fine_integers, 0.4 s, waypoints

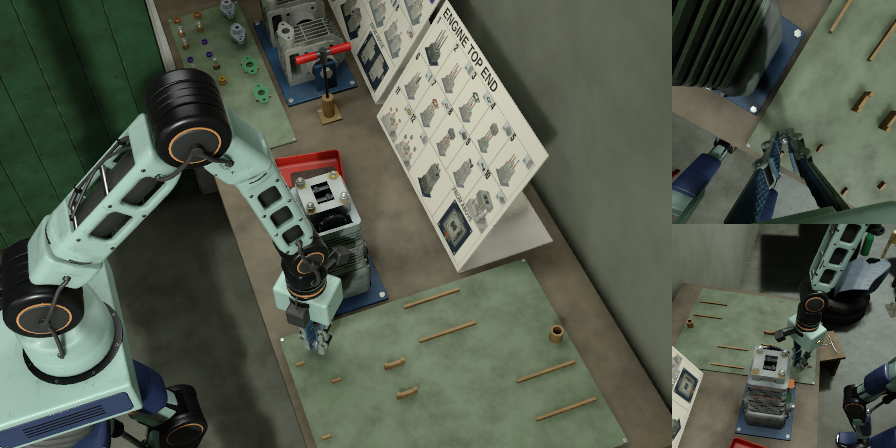R 394 -9 34, 0 0 -100, 74 -68 0, 12. Base. Camera 258 -830 1469, 14 58 -80, 95 -31 -7
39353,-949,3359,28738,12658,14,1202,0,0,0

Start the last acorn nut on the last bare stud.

39831,-1082,12734,24856,19158,65,0,-1,1,0
